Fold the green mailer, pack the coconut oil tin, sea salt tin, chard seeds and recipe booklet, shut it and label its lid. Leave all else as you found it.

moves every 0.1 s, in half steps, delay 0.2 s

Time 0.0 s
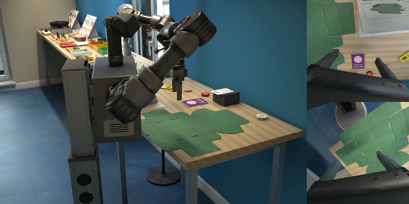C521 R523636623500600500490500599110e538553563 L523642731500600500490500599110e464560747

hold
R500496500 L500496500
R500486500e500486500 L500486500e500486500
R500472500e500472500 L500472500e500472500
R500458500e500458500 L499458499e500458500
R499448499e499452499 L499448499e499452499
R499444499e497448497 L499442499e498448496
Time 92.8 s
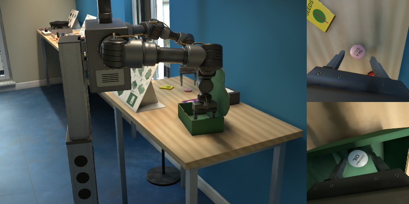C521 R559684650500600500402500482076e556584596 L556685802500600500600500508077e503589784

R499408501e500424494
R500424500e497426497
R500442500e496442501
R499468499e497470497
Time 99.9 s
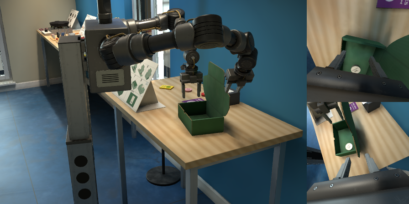C521 R585632622487582556598503518044e544553545 L546661692500600499599500517070e528566748

L496504631
L503504633
L509504633501502501500
L511504633e439498575
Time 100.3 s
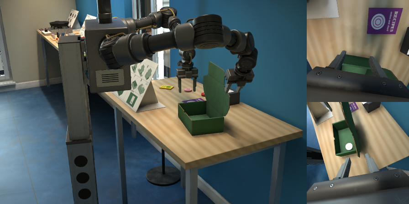C521 R585632622487582556598503518044e544554545 L544662717500600499599500515070e517566768

L517504630501502499500e442494564
L519502632501502499500e447496554
L520504631e452500546
L520504631500502500500e458500537
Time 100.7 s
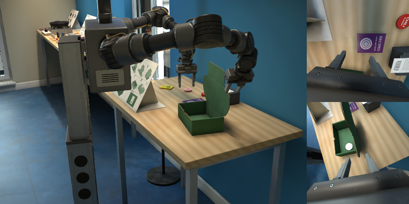C521 R585632622487582556598503518044e544554545 L547663743500600499599500514070e506566782

L520504631
L519504632501502499500
L520502633501502499500e481522518
L519504629
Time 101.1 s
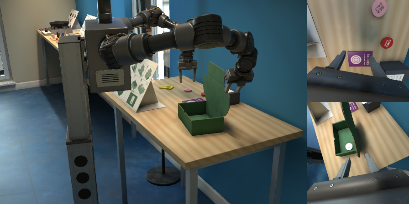C521 R585632622487582556598503518044e544554545 L551663769500600499599500512070e499566788

L519504623501502499500
L516504606
L513502579503502500500
L508500543
